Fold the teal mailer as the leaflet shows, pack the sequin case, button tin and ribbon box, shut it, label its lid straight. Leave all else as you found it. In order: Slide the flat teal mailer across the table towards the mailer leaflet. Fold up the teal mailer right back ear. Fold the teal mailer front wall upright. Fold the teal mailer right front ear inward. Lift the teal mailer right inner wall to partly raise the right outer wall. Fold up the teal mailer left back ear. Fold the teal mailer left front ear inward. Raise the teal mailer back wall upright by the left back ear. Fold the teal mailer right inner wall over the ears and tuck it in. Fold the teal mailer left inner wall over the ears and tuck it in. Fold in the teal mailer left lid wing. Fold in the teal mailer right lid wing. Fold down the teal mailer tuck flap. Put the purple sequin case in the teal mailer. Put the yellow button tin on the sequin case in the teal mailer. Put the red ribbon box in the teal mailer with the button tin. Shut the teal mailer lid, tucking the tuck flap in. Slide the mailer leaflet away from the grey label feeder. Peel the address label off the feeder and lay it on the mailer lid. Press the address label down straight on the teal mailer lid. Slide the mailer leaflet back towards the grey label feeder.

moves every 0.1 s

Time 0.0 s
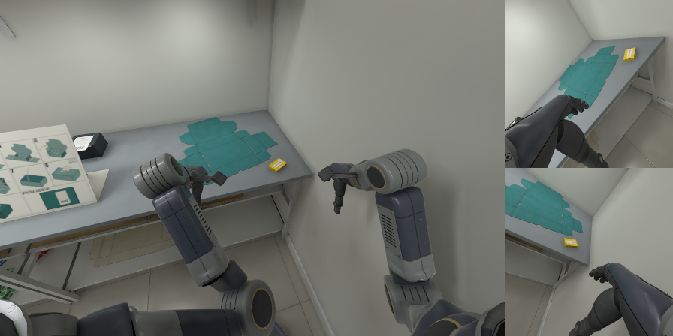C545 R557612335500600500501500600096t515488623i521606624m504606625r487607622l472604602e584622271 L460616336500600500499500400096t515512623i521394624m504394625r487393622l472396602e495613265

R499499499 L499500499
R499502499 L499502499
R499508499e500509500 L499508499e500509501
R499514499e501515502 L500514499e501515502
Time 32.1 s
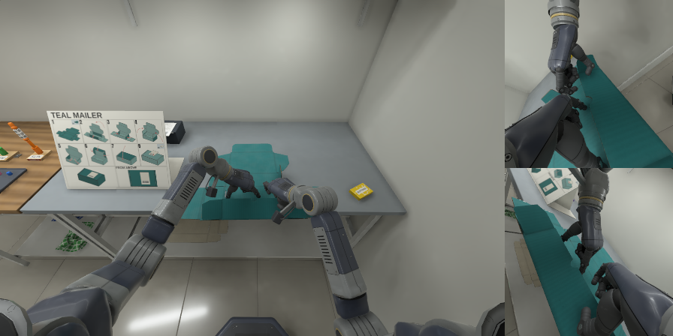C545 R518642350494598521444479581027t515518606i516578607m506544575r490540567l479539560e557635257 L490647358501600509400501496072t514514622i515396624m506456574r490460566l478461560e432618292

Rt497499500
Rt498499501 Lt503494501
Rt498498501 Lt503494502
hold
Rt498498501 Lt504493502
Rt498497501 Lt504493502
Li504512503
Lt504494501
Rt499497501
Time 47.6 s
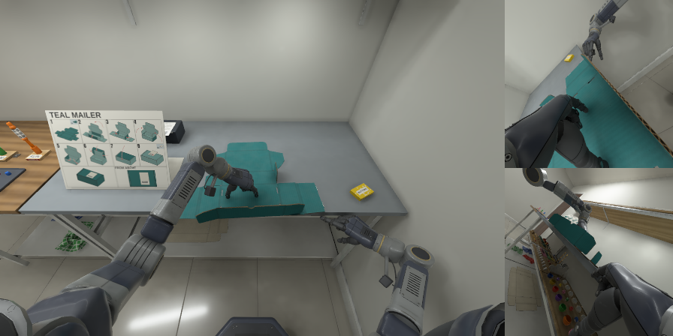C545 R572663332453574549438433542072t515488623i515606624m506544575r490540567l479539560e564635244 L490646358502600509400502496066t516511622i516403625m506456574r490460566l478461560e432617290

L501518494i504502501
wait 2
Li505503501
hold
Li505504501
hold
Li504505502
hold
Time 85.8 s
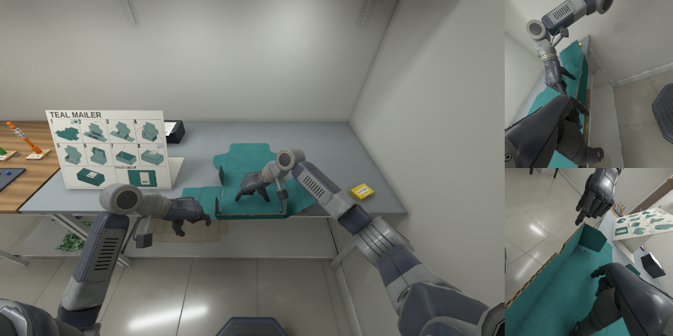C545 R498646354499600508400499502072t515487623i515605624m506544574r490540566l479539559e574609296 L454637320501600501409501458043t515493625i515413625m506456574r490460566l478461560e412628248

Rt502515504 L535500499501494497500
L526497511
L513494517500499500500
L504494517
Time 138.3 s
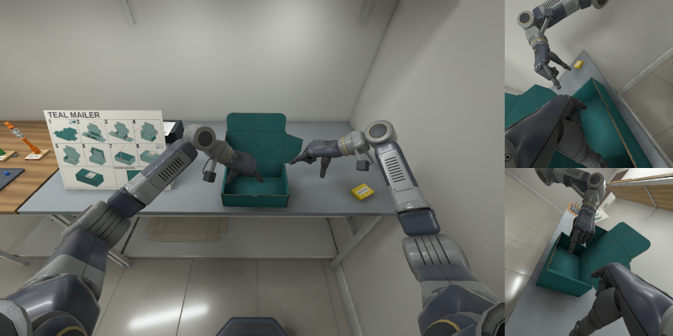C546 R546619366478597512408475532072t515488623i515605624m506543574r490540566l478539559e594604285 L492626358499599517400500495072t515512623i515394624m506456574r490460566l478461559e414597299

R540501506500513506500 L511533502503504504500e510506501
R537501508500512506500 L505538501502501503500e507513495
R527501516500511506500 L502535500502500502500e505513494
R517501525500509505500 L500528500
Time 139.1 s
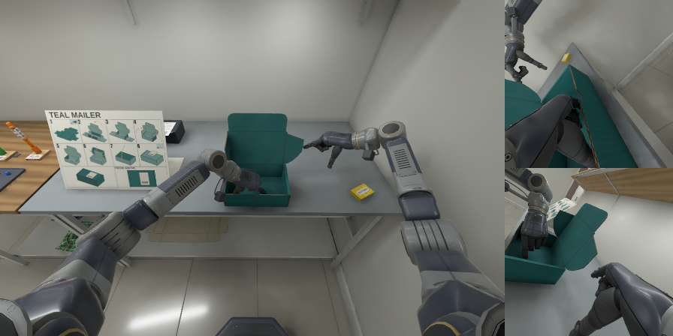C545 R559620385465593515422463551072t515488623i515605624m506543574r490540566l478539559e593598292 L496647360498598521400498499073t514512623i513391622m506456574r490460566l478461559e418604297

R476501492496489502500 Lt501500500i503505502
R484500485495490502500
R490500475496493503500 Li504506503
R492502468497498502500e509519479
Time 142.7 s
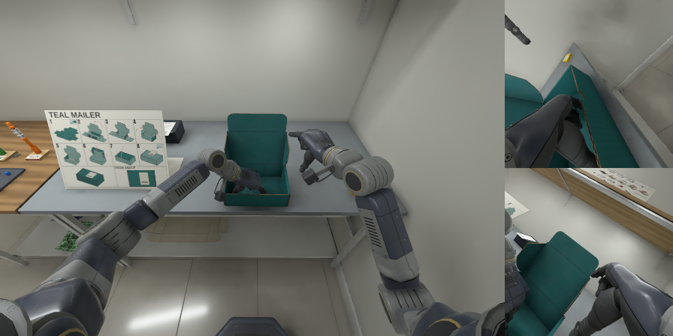C545 R531593362478579557475439576072t515488623i515606624m506543574r490540566l478539559e582624268 L496646360498598522400499498070t515511622i515394623m506456574r490460566l478461559e418604297

R471468505511510500500e487494524
R472471508511510501500e485492526
R475483523508509501500e484491526
R479496539506506501500e485490525
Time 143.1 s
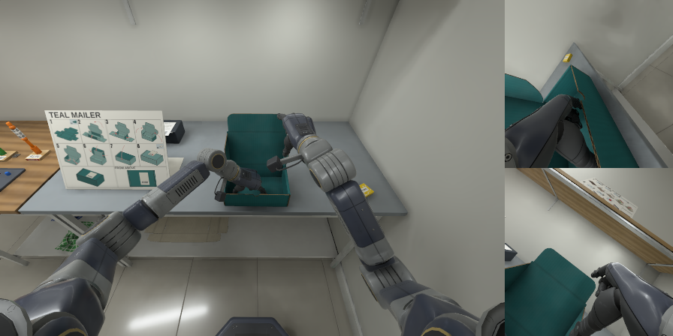C545 R520583370486571569486429569072t515488623i515606624m506543574r490540566l479539559e575621280 L496646360498598522400499498070t515510623i515394623m506456574r490460566l478461559e418605297

R481501547505505500500e485489524
R482502545505504500500e484489523
R488501527e490493513
R497501509501501501500e497498503
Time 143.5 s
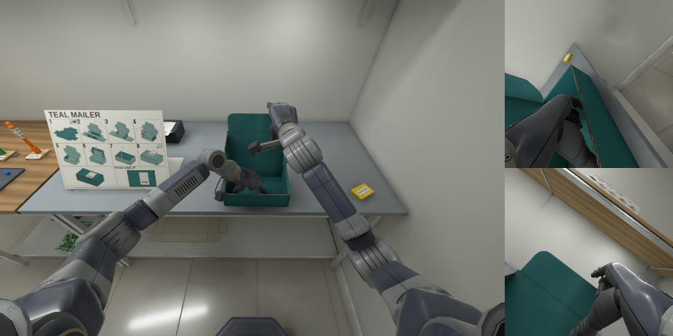C545 R514583385489567573489426566072t515488623i515606624m506543574r490540566l478539559e570617288 L496646360498598522400499498070t516510623i516394623m506456574r490460566l478461559e419604296

R502500501
Li504515504
hold
hold
R501501501
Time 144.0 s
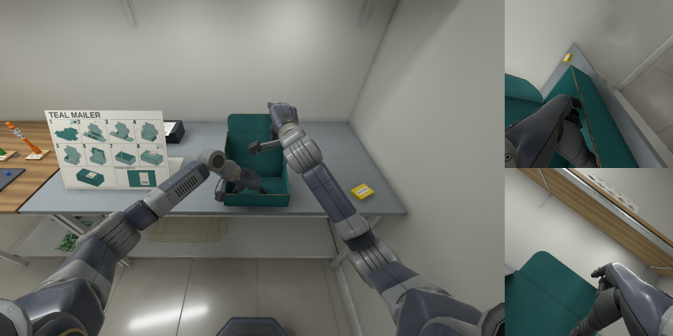C545 R514584385488567573490426566072t515488623i515606624m506543574r490540566l479539559e569617288 L496646360498598522400499498070t515510623i516394623m506456574r490460566l478461559e418604297

R501502501
R501501501
hold
hold
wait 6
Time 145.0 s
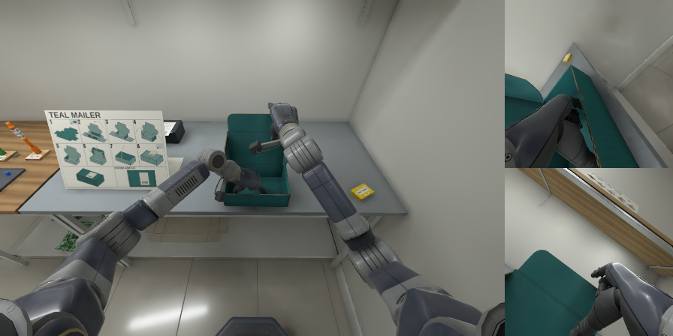C545 R514584386488567573490426566072t515488623i515606624m506543574r490540566l478539559e570617288 L496646360498598522400499498070t515510623i516394623m506456574r490460566l478461559e418604297

R501509498 L497512498499501503500
R502516495 L497513498499501502500
R501514490 L496515498499501501500i503515504
R500508485 L496516498
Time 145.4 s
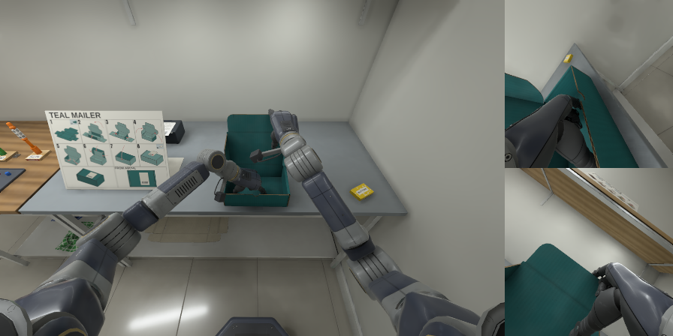C545 R515589384488567573490426566072t515488623i515606624m506543574r490540566l479539559e569620284 L496646360500598522400500498071t515512622i515395624m506456574r490460566l478461559e418605297

R499505480 L495516498498501501500
R499504478
R499505479i500497501
R499507480i500496502
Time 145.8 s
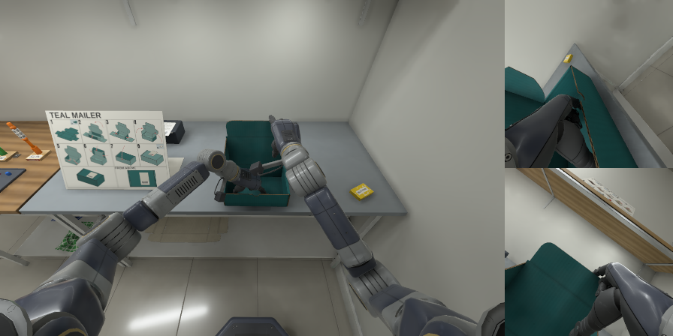C545 R515590373488566574490425566074t515488623i515609622m506543574r490540566l479539559e568625278 L496646361500598522400500498070t514512622i515395624m506456574r490460566l478461559e418605297

R499510480i500495502
R499513480i500493503 Lt503496501
R499518483i500492503e497512476
R499521486498500499500i500491503e497511475 Li504513503
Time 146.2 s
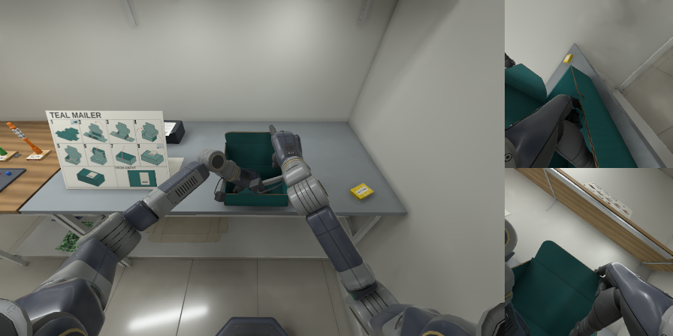C545 R515594365488566575490425565074t515488623i515610622m506543574r490540566l479539559e566630269 L496646361499598522400500498070t514511622i515395624m506456574r490460566l478461559e418605297

R500519486496500499500i500491503e496508480
R501518488492500499500i500490504 Lt504496501
R501518495489500498500 Li505513504
R501518503488500497500i500489504
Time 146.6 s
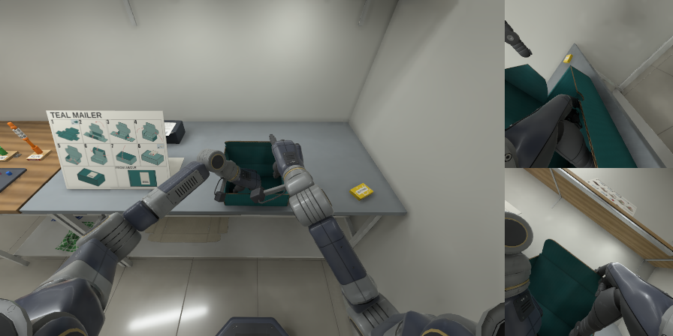C545 R515597359489571569488430570074t515488623i515610622m507543573r490540566l479539559e566632264 L496646361500597522400500498070t513511622i515396624m506456574r490460566l478461559e418605298

R502518512487501498500i500487504 Lt505497501i505513504
R502514519488501498500i500487504m499501502
R501509521490500498500 Lt506497501
R501510521490500498500i500485505m500502502
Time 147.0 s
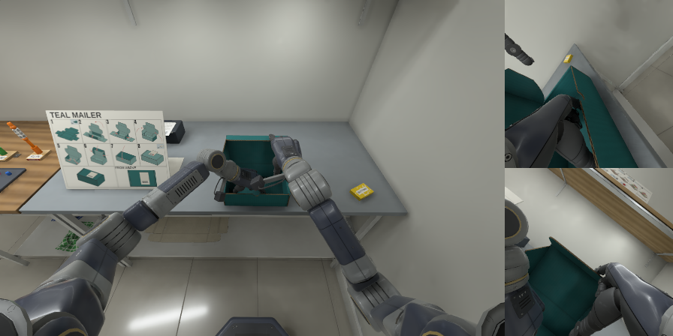C545 R516600363490579561487438577075t515488623i515612621m506542573r490540566l479539559e568628273 L496646361500598522400500498070t514511622i515396624m506456574r490460566l478461559e418605297

R501511521489500498500i500482506m500502502
R500513520489501498500i500479507
R500515520490501499500i501476508 Lt506497501
R501516518490500499500i501473509
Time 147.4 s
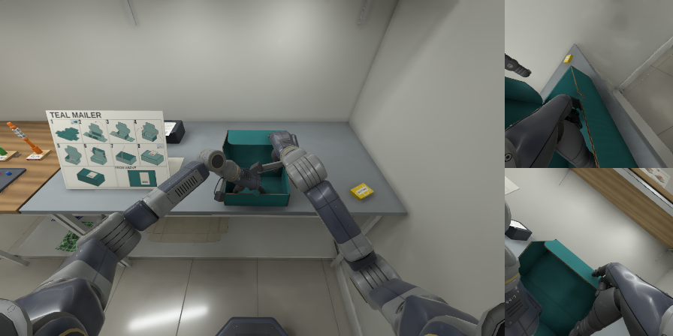C545 R516603371492585552487447584072t515488623i515605624m506544575r490540566l479539559e569623281 L496646361500598522400500499070t515511623i516396624m506456574r490460566l478461559e418605297

R501511512i501478506
R500506503i500485503m500499499
R500499487502501500500i500491502
R499491473506500501500i500498500 Lt506497500
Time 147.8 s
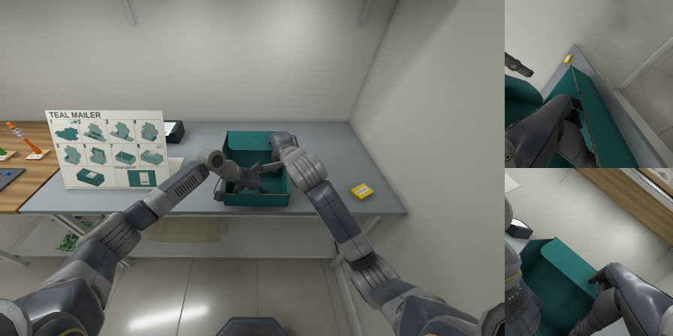C545 R516603368492584553487446583063t515488623i516589628m506543574r490540566l479539559e569623281 L496646361500598522400500499070t515511623i516396624m506456574r490460566l478461559e418605297

R500483469506500501500i499505499e501509484
R502477471504499500500i499508498e503502494
R508476469502497500500i499512497e506500496 Lt506497501i503513503
R513479467499496500500i500513497 Lt505497501
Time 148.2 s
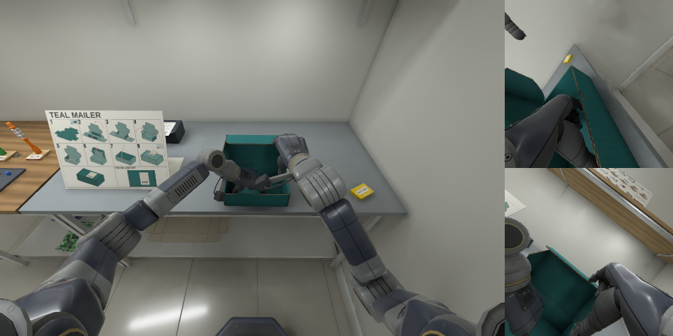C545 R517594356490581558485441580066t515488623i515593627m506543574r490540566l479539559e570626275 L496646361500598522400500499070t515511622i516396624m506456574r490460566l478461559e418605297

R510488478499497500500i500512497 Lt504496501
hold
Lt504496501i503512503
Ri500502499
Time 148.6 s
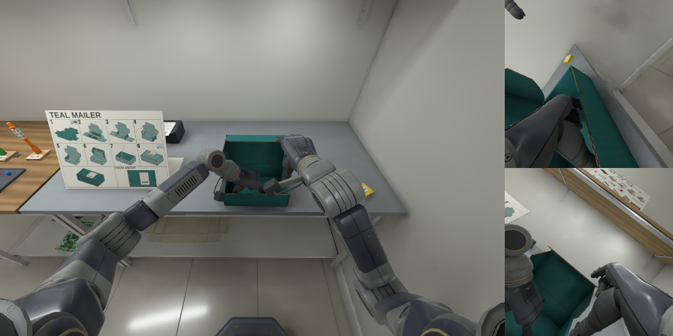C545 R520591351488581557483442580071t515488623i515605624m506543574r490540566l479539559e571626275 L496646361500598522400500499070t515511622i516396624m506456574r490460566l478461559e418605297

Lt504496501
Ri500501500
R499500501
Li502512503
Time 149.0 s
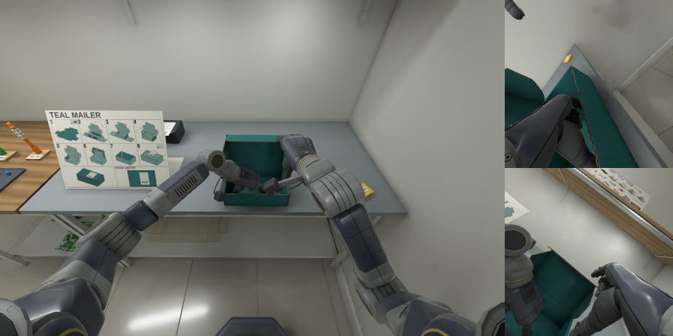C545 R520591351488582557483442580072t515488623i515606624m506543574r490540566l479539559e571626275 L496646361500598522400500499070t515511622i516396624m506456574r490460566l478461559e418605297

hold
hold
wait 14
R506502490498497499500 L496504499t502490503i501512503
R513505479498495499500 L496491498t501487503i500511503m500500499r500500499
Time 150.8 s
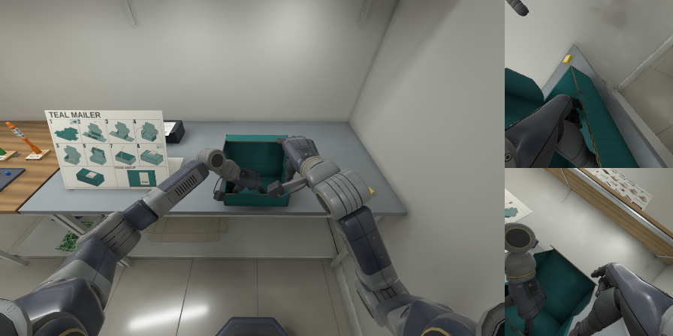C545 R522592347487583555480444580072t515488623i515606624m506543574r490540566l479539559e572626273 L496645360499598521400499499064t516507624i515399625m506456574r490460566l478461559e418604296

R517505474498494500500 L497473497501500500500t500484503i500514503m500500497r500500497l501499498e493489505
R515503474498495500500 L497458496t499487501i500510501e490484506
R509502483499497499500 L495456493502499499500m500500497r500500497l501500497e490484505
L495467493501498499500t500508499i500493498m500500503r500500502l500500502
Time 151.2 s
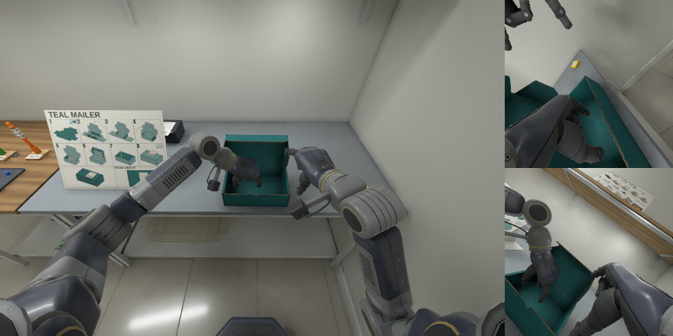C545 R527593339484584553475445580072t515488623i515606624m506543574r490540566l479539559e572630263 L494629358500597523400500498042t515492625i516413627m506456571r490460563l479460557e414599298

L497485496t500511499m500500503r500500502l500500502
L500497499l500500502
R500500499 Lr500500501l500501501
hold
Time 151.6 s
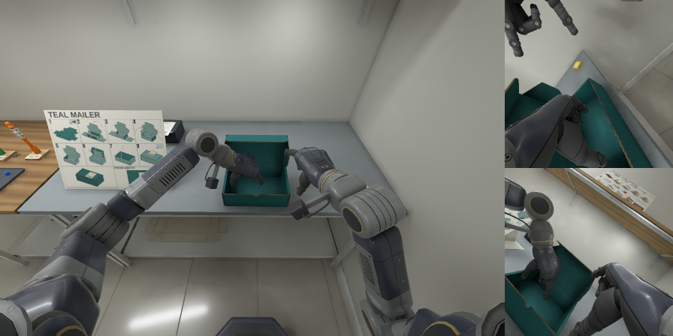C546 R527594339485584552475445580072t515488623i515606624m506543574r490540566l479539559e572630262 L494627357500597523400500497058t515503625i515404625m506456574r490460565l479461559e414598298

L500499498
L492491490500497497500
R500500498 L481480479499494494500
R500500497 L473479470498492492500
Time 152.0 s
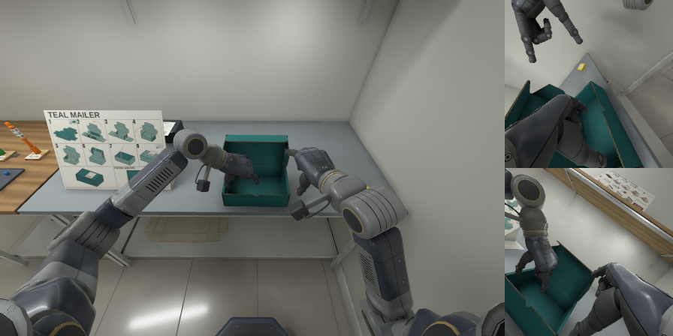C546 R527593338484584552475445580072t515488623i515606624m506543574r490540566l478539559e572630262 L489622351504597522401506491058t515503625i515403625m506456574r490460566l479461560e409600294

L471484466497490490500
L471488466497490490500
L472489466496490491500e483520458
L470482475497488491500e485513462
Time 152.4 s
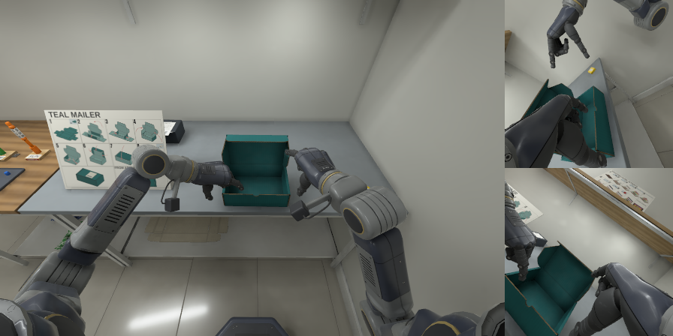C545 R527594339484584552475445580072t515488623i515606624m506543574r490540566l479539559e572630262 L477616337516597520405520475058t515503625i515403625m506456574r490460566l479461560e400609276

L466473486500486492500e487506470
L464468493501485493500
L464467494501485493500
L464467495502485493500
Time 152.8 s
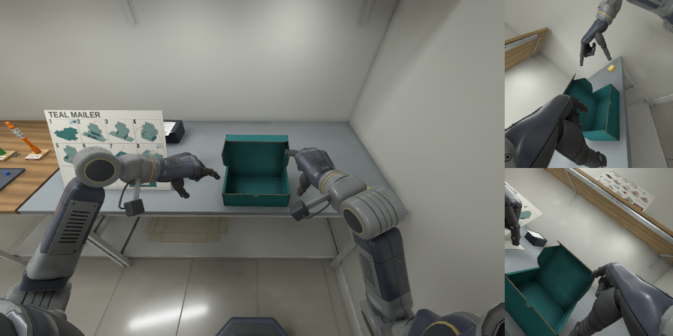C545 R527594339485584552475445580072t515488623i515606624m506543574r490540566l478539559e572630262 L461602334522594526417532455058t515503625i515403625m506456574r490460566l479461560e395611264

L464466495502484493500
L464466494501484493500e489494484
L465466494501485493500e488492485
L465466494502485493500e489492487
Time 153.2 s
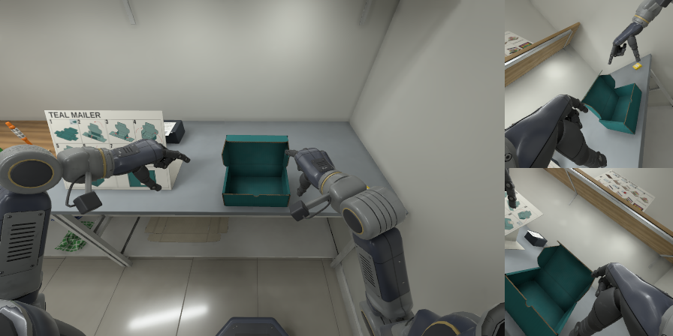C545 R527594339485584552475445580072t515488623i515606624m506543574r490540566l479539559e572630262 L445587333525591534434542438058t515503625i515403625m506456574r490460566l479461560e391609257

L465467494502484493500e489491489
R501499499500500501500 L465467495502484493500e489489490
L466467495502485493500e490488491
R501499499500500500500 L476476496501489495500e493491494
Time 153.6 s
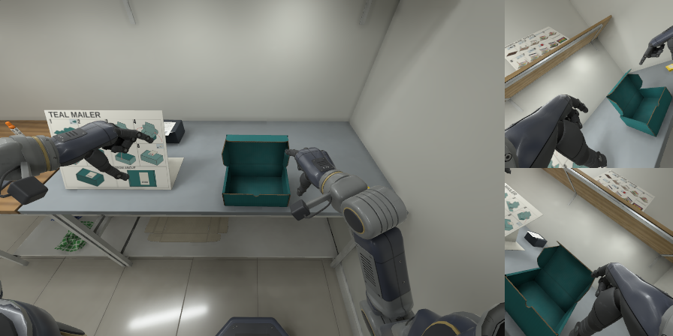C545 R527593339484584552476445580072t515488623i515606624m506543574r490540566l479539559e572630262 L430572331525587543455550426058t515503625i515403625m506456574r490460566l479461560e386605252

L490490497e496496497
hold
L502500500
hold
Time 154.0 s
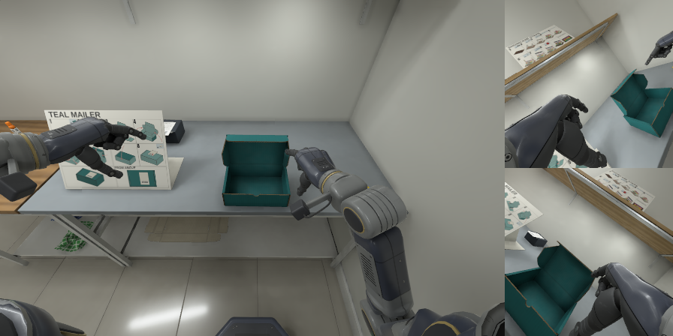C545 R527593339484584552475446580072t515488623i515606624m506543574r490540566l479539559e572630262 L428571331525587543456550425058t515503625i515403625m506456574r490460566l479461560e385603251

hold
R501500498
R501499497 L501499498
R501499497
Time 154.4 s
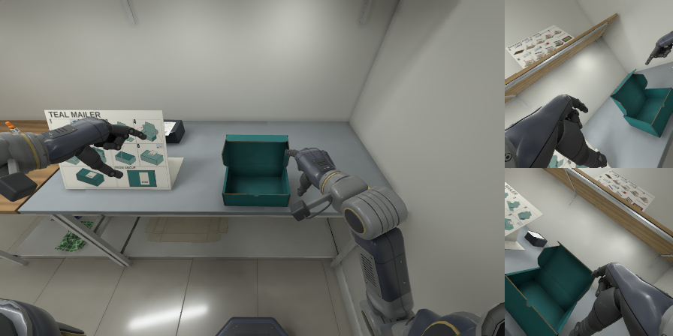C545 R527593338484584552475445580072t515488623i515606624m506543574r490540566l479539559e572630262 L429571331525587543456550425058t515503625i515403625m506456574r490460566l479461560e385603251

L501499498
hold
hold
hold
B500503499
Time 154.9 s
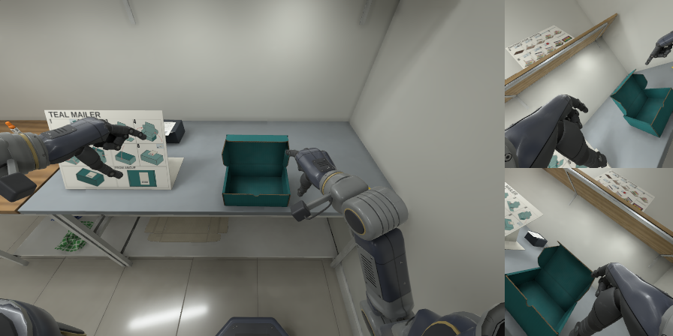C545 R527593338484584552475445580072t515488623i515606624m506543574r490540566l479539559e572630262 L429571331525587543456550425058t515503625i515403625m506456574r490460566l479461560e385603251

B501509497
B501516495
B501522494
B502527492
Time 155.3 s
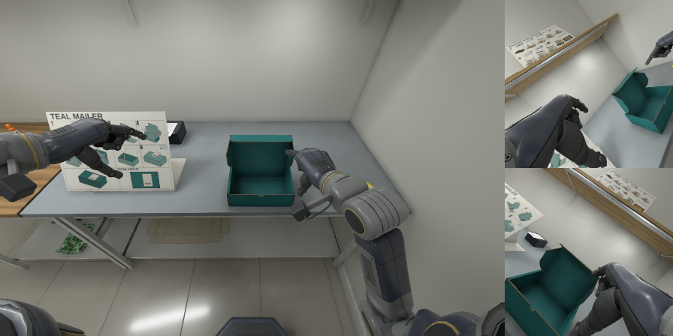C545 R527593338484584552476445580072t515488623i515606624m506543574r490540566l479539559e572630262 L428571331525587543456550425058t515503625i515403625m506456574r490460566l479461560e384603251

B503533490
B503539488
B503544487
R499499499 B503548486
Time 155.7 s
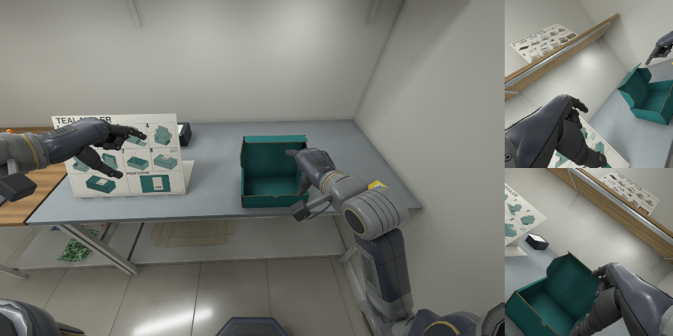C545 R527593338484584552475445580072t515488623i515606624m506543574r490540566l479539559e574630262 L428571331525587543456550425058t515503625i515403625m506456574r490460566l479461560e387603251

B504552484
B505556483
B505560482
B505563481
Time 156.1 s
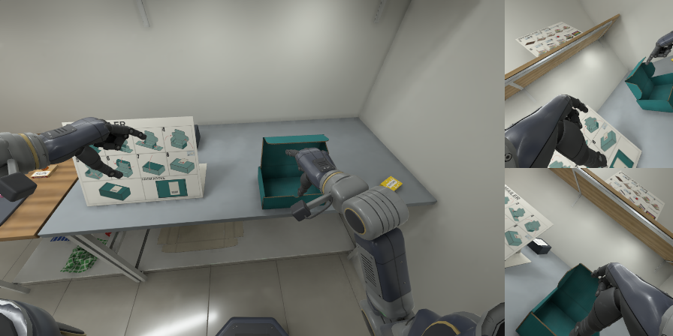C545 R527593338484584552475445580072t515488623i515606624m506543574r490540566l479539559e575630262 L428571331525587543456550425058t515503625i515403625m506456574r490460566l479461560e388603250

B505565480
B505566480
B505567480
B506568480
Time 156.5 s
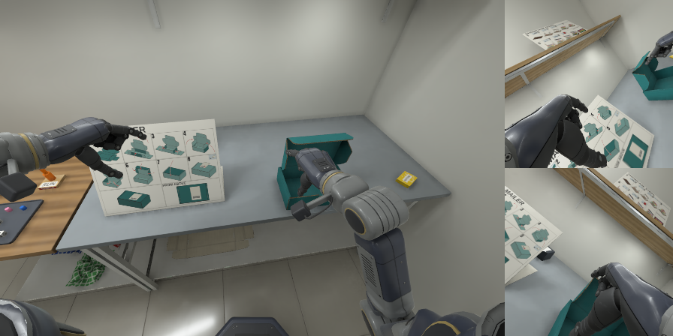C545 R527593338484584552475445580072t515488623i515606624m506543574r490540566l479539559e576630263 L429571331525587543456550425058t515503625i515403625m506456574r490460566l479461560e388603250

B506569479
B506568479
B505567480
B505565481
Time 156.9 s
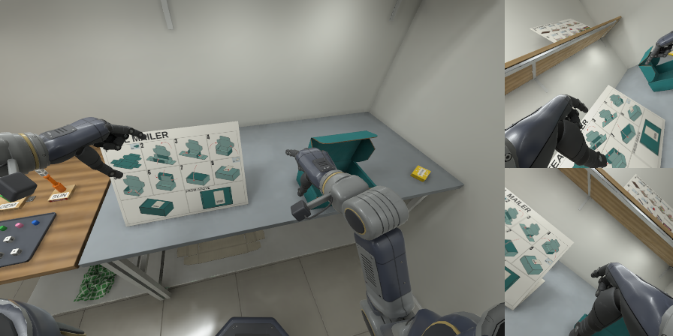C545 R527593338484584552475446580072t515488623i515606624m506543574r490540566l479539559e576630262 L429571331525587543456550425058t515503625i515403625m506456574r490460566l479461560e389603250

B505562481
B505559482
B505557483
B504553484
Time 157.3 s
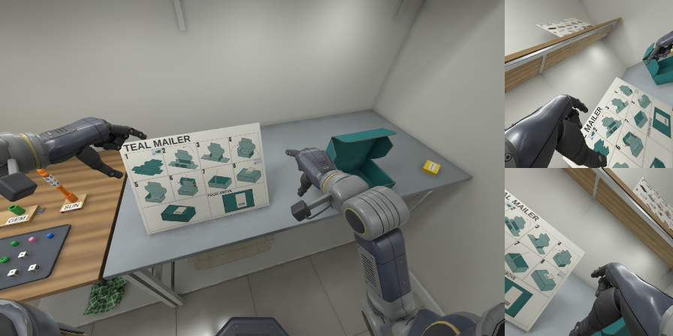C545 R527593338484584552475445580072t515488623i515606624m506543574r490540566l479539559e575630262 L429571331525587543456550425058t515503625i515403625m506456574r490460566l479461560e388603250

B503548485
B503543487
B503539488
B503534490
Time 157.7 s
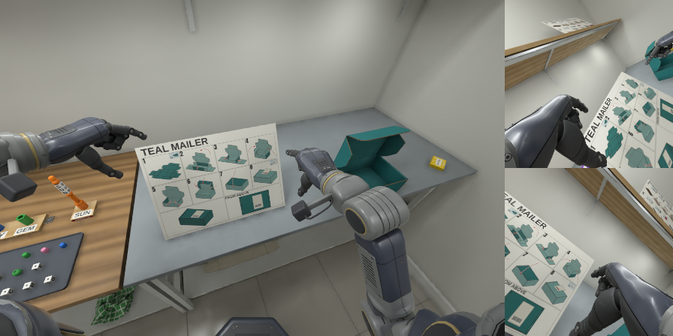C545 R528593338484584552475445580072t515488623i515606624m506543574r490540566l479539559e573630262 L429571331525587543456550425058t515503625i515403625m506456574r490460566l479461560e385603252

B502528492
B501521494
B501515495
B501509497
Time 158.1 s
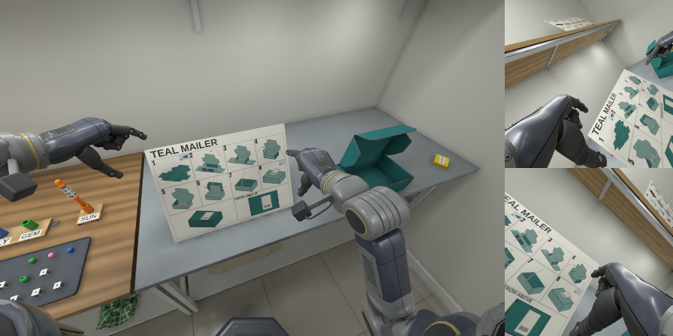C545 R528593338484584552475445580072t515488623i515606624m506543574r490540566l479539559e573630262 L429571331525587543456550425058t515503625i515403625m506456574r490460566l479461560e386603251

hold
hold
hold
hold
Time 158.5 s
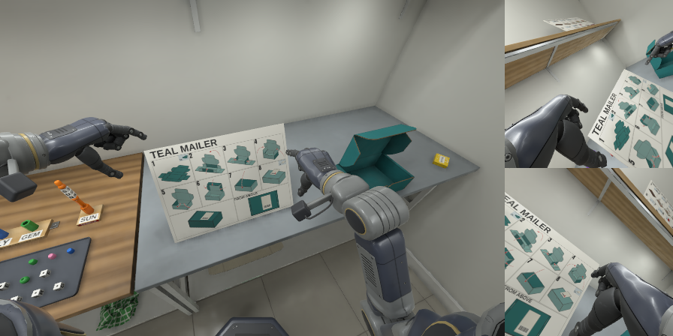C545 R527593338484584552476445580072t515488623i515606624m506543574r490540566l479539559e572630262 L429571331525587543456550425058t515503625i515403625m506456574r490460566l479461560e384603251

hold
hold
hold
hold
L495502512496494498500
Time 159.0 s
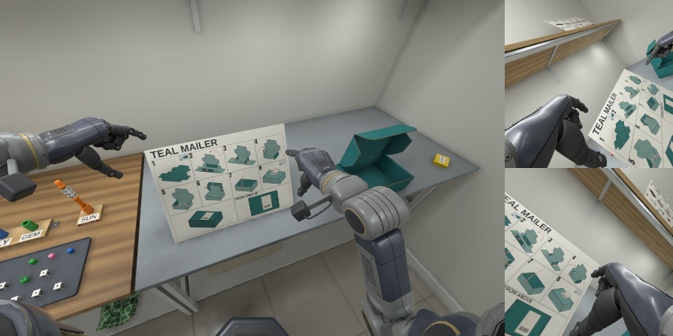C545 R527593338484584552475445580072t515488623i515606624m506543574r490540566l479539559e572630262 L429571331525587543456550425058t515503625i515403625m506456574r490460566l479461560e385603251

L488506525492489496500
L484507530491487495500
L483507530491486495500
L483506529491486495500
